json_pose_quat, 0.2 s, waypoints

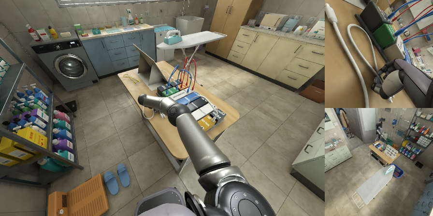R 627 -164 760, -8 -6 -100, 28 -96 4, 0, tips 15 31 89, 16 48 91, 5 37 56, -8 34 51. Base. Head -18 48. Camera 126 -25 1375, 64 -21 -74, -31 -95 0
{"arm": {"position": [0.627, -0.164, 0.760], "rotation": [0.025, 0.989, 0.139, -0.042], "gripper": 0.000, "thumb": [0.015, 0.031, 0.089], "index": [0.016, 0.048, 0.091], "middle": [0.005, 0.037, 0.056], "ring": [-0.008, 0.034, 0.051]}, "base": [0.000, 0.000, 0.000], "head": [-0.314, 0.836]}

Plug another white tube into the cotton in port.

{"arm": {"position": [0.624, -0.156, 0.759], "rotation": [0.024, 0.989, 0.139, -0.042], "thumb": [0.015, 0.031, 0.090], "index": [0.016, 0.046, 0.090], "middle": [0.005, 0.037, 0.055], "ring": [-0.008, 0.035, 0.050]}, "head": [-0.316, 0.836]}
